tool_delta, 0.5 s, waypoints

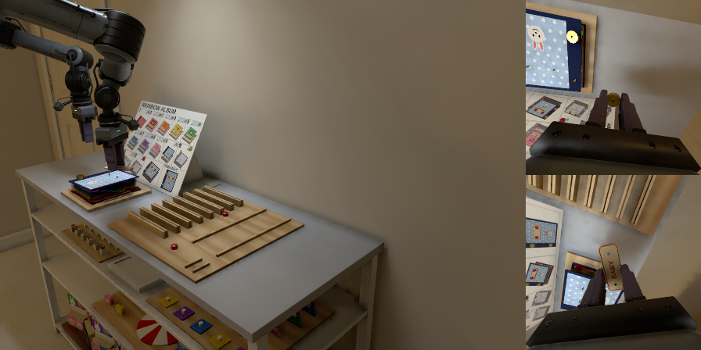R -455 405 1231, 0 100 0, -25 0 -97, 30. L -649 393 1508, 0 100 0, -68 0 73, 23. Base. Camera 555, 0 34 94, 100 1 0

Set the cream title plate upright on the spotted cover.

R501501500500500500497 L501498500500500500496 B500508500
